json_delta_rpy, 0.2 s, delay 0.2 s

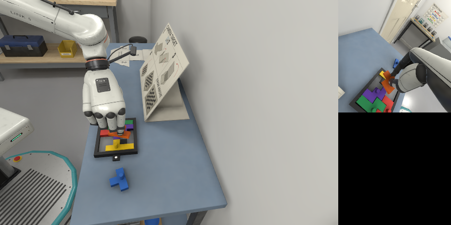R 611 205 892, 1 2 -100, 66 -75 -1, 0, tips 21 52 176, 23 80 178, 9 65 89, -14 61 80, -31 59 72. Base. Camera 887 -137 1352, -22 71 -67, 93 36 7

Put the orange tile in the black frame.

{"arm": {"position": {"x": -12.9, "y": -6.6, "z": 0.3}, "rotation": {"roll": -0.2, "pitch": -0.1, "yaw": -15.1}}}
